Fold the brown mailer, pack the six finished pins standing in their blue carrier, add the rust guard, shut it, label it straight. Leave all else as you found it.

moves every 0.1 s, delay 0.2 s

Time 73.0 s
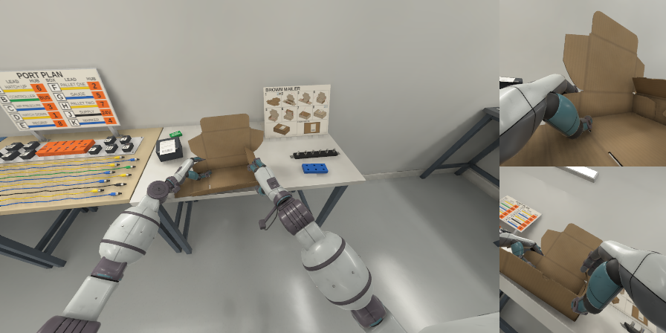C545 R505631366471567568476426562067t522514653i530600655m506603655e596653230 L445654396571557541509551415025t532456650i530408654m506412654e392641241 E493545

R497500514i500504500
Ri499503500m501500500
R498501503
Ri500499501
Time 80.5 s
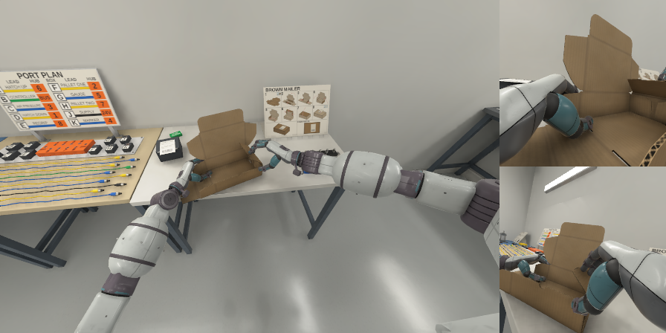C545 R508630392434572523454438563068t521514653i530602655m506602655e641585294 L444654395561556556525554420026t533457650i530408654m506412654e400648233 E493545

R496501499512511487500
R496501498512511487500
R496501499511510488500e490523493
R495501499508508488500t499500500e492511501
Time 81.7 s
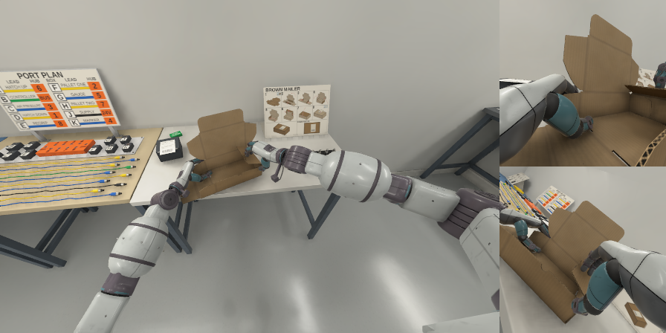C545 R505633393477591535434459563069t521513653i530602654m506602655e634585302 L444654395561556557525554420026t533457650i530408654m506412654e400648233 E493545

Rt500502500
hold
hold
R499505504493498498500i500499501
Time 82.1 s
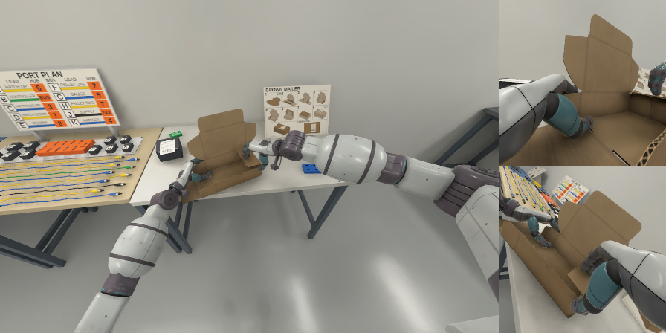C545 R504634393482596524427471562069t521513654i530603654m506602655e632579307 L444654395561556556525554420026t533457650i530408654m506412654e400648233 E493545

R497507506487497495500
R496507508484496494500i499499500
R496509507483497493500m500501500
R497510507484499491500
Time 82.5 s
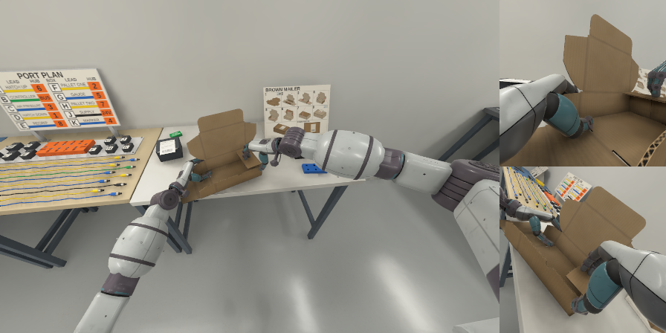C545 R504635394486598513425481563068t521513654i530602655m506601654e628575312 L444654395561556557525554420026t533457650i530408654m506412654e400648233 E493545

R497509506485501489500e474489523
R498509505485503489500e473489522
R499508506486504489500
R500509506486506489500t500502499
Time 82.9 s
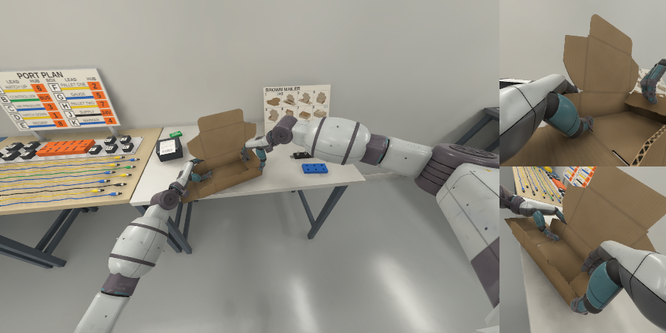C545 R503638394498600492423504564069t522513654i529602655m506603654e618570321 L444654395561556557525554420026t533457650i530408654m506412654e400648233 E493545

R501509506487507489500m499500501
R502507506489510491500
R503506506490512492500
R504506506491514493500m499499500
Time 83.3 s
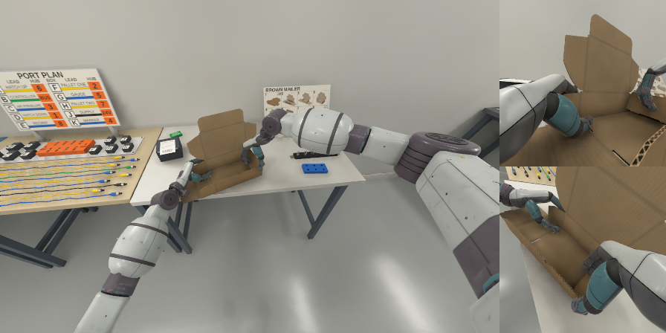C545 R504641395510596473431527567068t522514653i529602655m506603655e608568327 L444654395561556557525554420026t533457650i530408654m506412654e400648233 E493545

R505506506492513493500m499498500
R507502503491505491500
R506497501488497490500t500502501m498497500
R505494504488492491500
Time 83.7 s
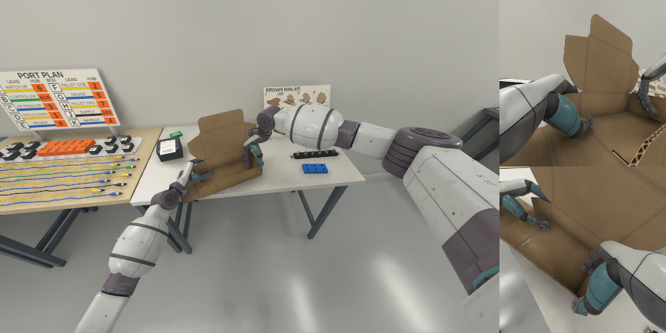C545 R505642396513591460446540574070t521513653i529602655m507605655e602567331 L444654395561556557525554420026t533457650i530408654m506412654e400648233 E493545

R501494509491492494500m497493500e473491513
R497494517497492498500t500499500m497492499e477492511
R495494523501493500500m497491499
R497496518502496501500
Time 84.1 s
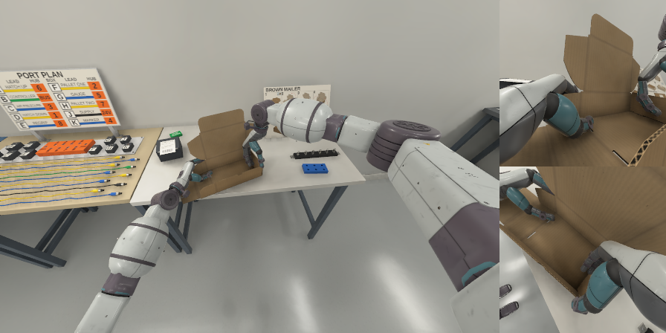C545 R506639397526582450442555560069t521515654i529602655m506606656e591564335 L444654395561556557525554420026t534457650i530408654m506412654e400648233 E493545

Rm499493499
Rm499496499
hold
Rt500501500i500499500m500497499
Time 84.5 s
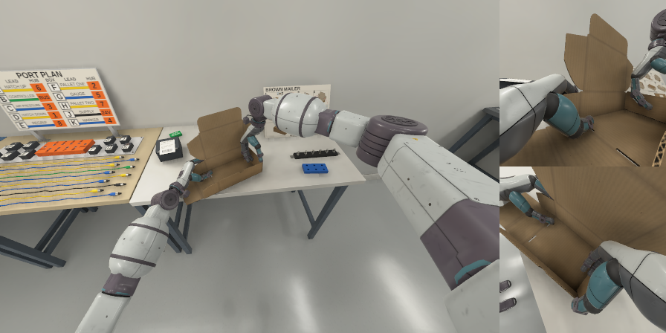C545 R504637402527583452438553558067t521514653i529602655m505601655e588564336 L444654395561556557525554420026t534457650i530408654m506412654e401648232 E493545

R501501504499498498500t500502500m501498500
R501502506497496498500t500508500i500495500m501497500
R500502507496495497500t501515499i500491499m500494499
R501502507496495497500t501516498i500489499m500492499
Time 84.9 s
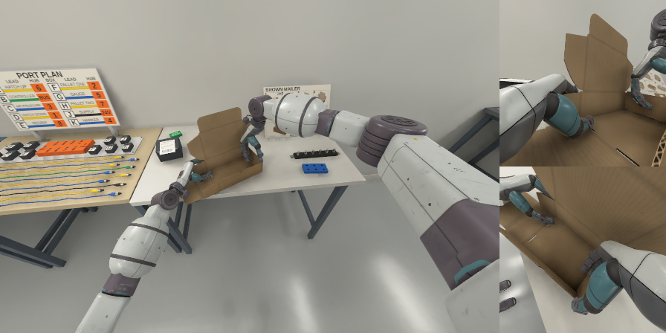C545 R505637402529582452438555556065t521515653i529601655m506601655e585564337 L444654395560556557525554420026t534457650i530408654m506412654e400648233 E493545

R501502507496494497500t501519497i500487498m499490498
R501503506496495498500t499493501i500503501m499498500
R501506506499497499500t498488501
R503509507502500500500t498486501m498499500
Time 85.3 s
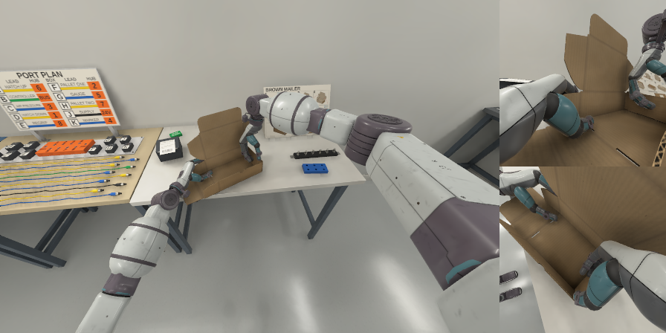C545 R505637404536578449435560547040t523531652i529587653m507596654e577564339 L444654395560556557525554420026t534457650i530408654m506412654e401648233 E493545

R504509507504504500500t499494500
R505507507503508499500t500499500m498502501
R506506507502511497500t500501500m498504501
R507507507502511497500t500502500
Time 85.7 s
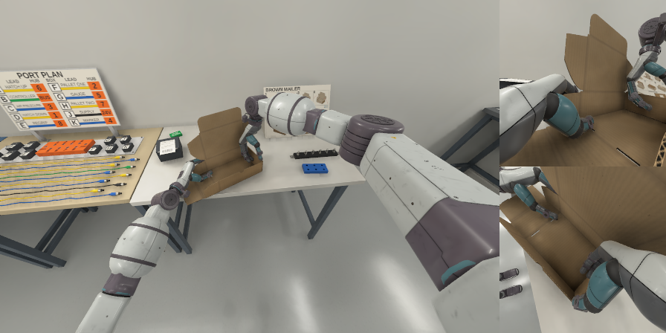C545 R505639405535579449436559548055t521518653i529596655m507592654e578565339 L444654395560556557525554420026t534457650i530408654m506412654e401648233 E493545

R507509505504507499500m497505501 Lt487516503
R507511504505503501500
R506512504505502502500m497505501e514501496
R506514504504502502500m497505501
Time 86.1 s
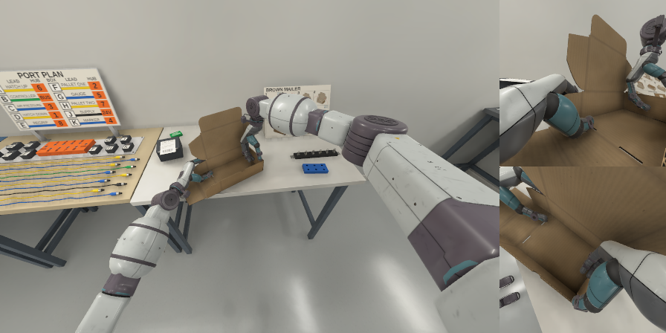C545 R505640406531581449441558557055t521520653i529596655m507594654e581565338 L445654395561556557525554420026t534457650i530408654m506412654e401648233 E493545

R506514504504502502500
Rt500504501m497505501
Rt500506501m497505501
R508513502t500507501
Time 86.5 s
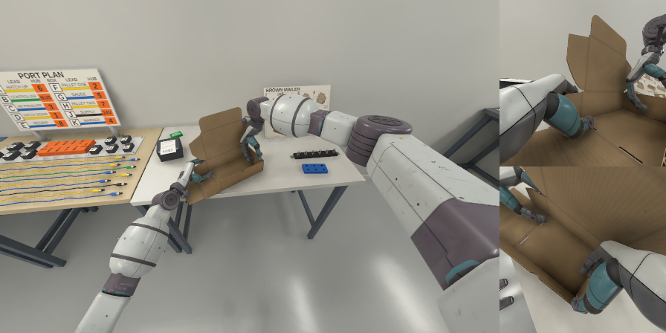C545 R504641407530582452441556558059t521516653i529596655m506595654e581565339 L445654396561555557525554420026t534457650i530408654m506412654e401648233 E493545

R508512502502501502500t500505500i500497500m499500500
R508504503500499501500t500507500m500498500
R508497504498496500500
R507493506497492500500t499504499i500497499
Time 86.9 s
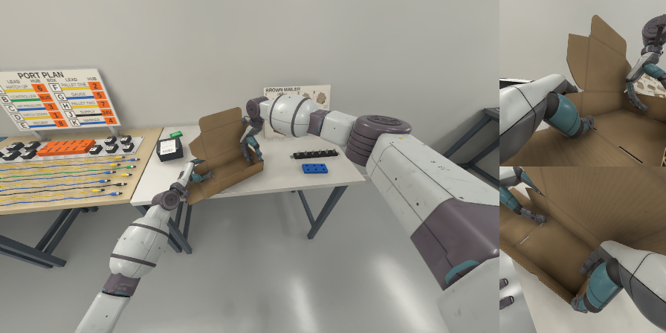C545 R504641407531582451440556557058t522517654i529594655m506595655e580565339 L445654395561555557526554420026t534457650i530408654m506412654e400648233 E493545

R505493507496488501500t499512498i500492499m499492499
R505499507498489502500t499517496i500488497m499488497
R505506506501493503500t499513497i500492498m499489497
R505511504t497506499i500496499m499492498
